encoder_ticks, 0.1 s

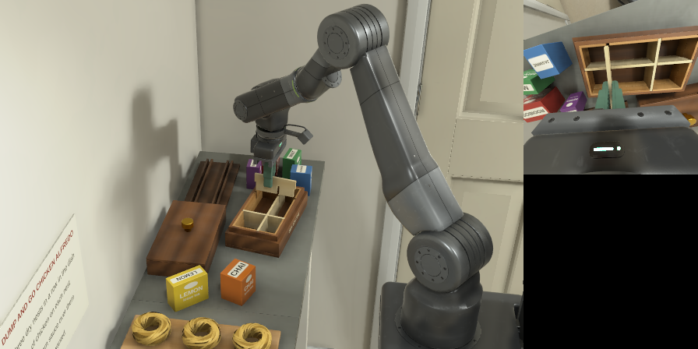R joints 37 44 79 1 55 -28, 453 -379 91, 2 0 -100, 17 99 0, 4. Torso joints 511. Base. Camera 236 1139 1051, 13 -84 -52, -99 -16 0
2473,2548,2950,2056,2679,1731,4,511,0,0,2048

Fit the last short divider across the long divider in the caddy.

2473,2552,2953,2056,2671,1731,0,511,0,0,2048
